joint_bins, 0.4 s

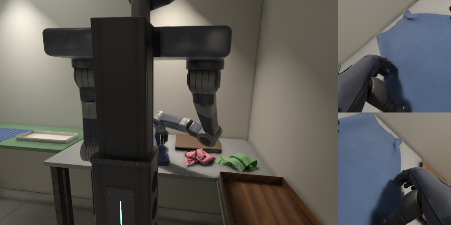R joints 9 34 -71 79 -1 -70 61, 505 30 811, 3 0 -100, 100 6 3, 85, tips 15 -3 124, 21 97 125, 4 97 125, -13 97 121, -27 94 107. L joints 15 4 -12 97 0 -61 1, 493 223 809, 3 0 -100, -100 -6 -3, 85, tips 15 3 124, 21 -97 126, 4 -96 126, -13 -97 122, -28 -97 106. Torso joints 622. Base. Camera -594 -186 1259, 97 14 -21, 15 -99 2

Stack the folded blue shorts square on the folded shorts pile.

126 125 128 119 125 137 131 226 128 128 128 128 128 128 128 128 128 128 128 128 128 128 128 128 126 129 119 128 138 127 224 128 128 128 128 128 128 128 128 128 128 128 128 128 128 128 128 128 128 128
